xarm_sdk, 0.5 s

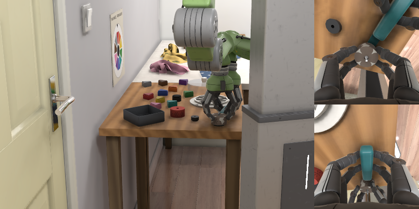R 482 -27 21, -17 11 -98, -55 -84 0, 20, tips 19 -17 146, 18 19 146, -18 19 145, -18 -18 145. L 384 37 35, 0 0 -100, -8 -100 0, 39, tips 18 27 146, 18 -29 147, -18 -28 146, -18 28 147. Base. Camera -1298 652 591, 94 -22 -28, -23 -97 -2
right.set_servo_cartesian([481.8, -26.8, 20.9, 179.9, 11.9, -33.4])
right.set_gripper_position(137)
right.move_thumb(18.5, -17.5, 145.8)
right.move_index(18.4, 18.9, 145.9)
right.move_middle(-18.4, 18.7, 145.5)
right.move_ring(-18.4, -17.6, 145.4)
left.set_servo_cartesian([383.6, 37.4, 35.4, -179.8, 0.2, -4.4])
left.set_gripper_position(265)
left.move_thumb(18.2, 26.6, 146.5)
left.move_index(18.4, -28.7, 146.5)
left.move_middle(-18.4, -28.1, 146.2)
left.move_ring(-18.4, 28.3, 146.6)
base.move(0.0, 0.0, 0.0)

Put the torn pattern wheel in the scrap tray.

right.set_servo_cartesian([481.6, -26.8, 21.7, 179.9, 12.1, -33.4])
right.set_gripper_position(38)
right.move_thumb(18.5, 15.5, 127.7)
right.move_index(18.4, -27.1, 117.7)
right.move_middle(-18.4, -28.3, 111.5)
right.move_ring(-18.4, 28.4, 112.4)
left.set_servo_cartesian([386.1, 42.8, 84.5, -179.9, 0.1, -3.4])
left.set_gripper_position(140)
left.move_thumb(18.3, 17.5, 144.2)
left.move_index(18.4, -16.0, 143.4)
left.move_middle(-18.4, -15.5, 143.6)
left.move_ring(-18.4, 15.6, 143.5)
base.move(0.1, 0.0, 0.0)
